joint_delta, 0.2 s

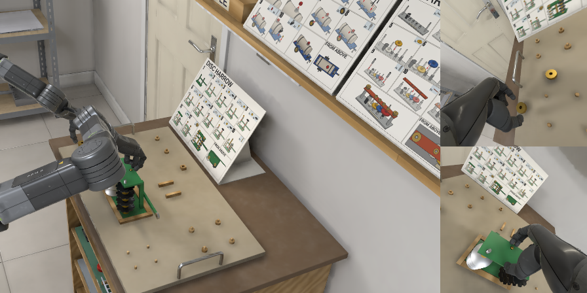R joints 123 17 -108 105 -107 72 -87, 504 1 151, 0 0 -100, 100 -1 0, 42, tips 14 19 124, 23 75 125, 7 77 125, -10 43 57, -22 41 52. L joints 120 69 -123 125 52 -75 94, 460 339 61, 0 0 -100, -87 -50 0, 23, tips 15 -20 124, 15 -73 126, 6 -43 74, -10 -40 67, -21 -39 60. Torso joints 214. Base. Camera 64 -1255 1157, 43 71 -56, 88 -46 9

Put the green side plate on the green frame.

R500500500503498500503485t503517497i499493499m500491498r500500500l500500500 L500501500501500500500499t500500500i500500500m500500500r500500500l501500499 B500500500
